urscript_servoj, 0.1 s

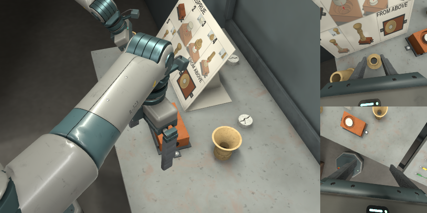R joints -5 118 17 116 120 -87 31, 428 -465 306, 0 0 -100, 0 -100 0, 128. L joints 90 23 -98 100 -115 63 -126, 700 -5 90, 43 -25 -86, -50 -86 0, 53. Torso joints 646. Camera 195 -828 942, 38 53 -76, 83 -56 2
servoj([-0.0867, 2.0612, 0.2956, 2.0293, 2.0920, -1.5152, 0.5387]) # right
rq_move(0) # right
servoj([1.5787, 0.4069, -1.7069, 1.7462, -2.0121, 1.0942, -2.2001]) # left
rq_move(149) # left
set_torso([0.646])

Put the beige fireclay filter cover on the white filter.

servoj([-0.0873, 2.0623, 0.2962, 2.0297, 2.0922, -1.5148, 0.5394]) # right
servoj([1.5760, 0.4087, -1.7087, 1.7461, -2.0176, 1.0939, -2.1956]) # left
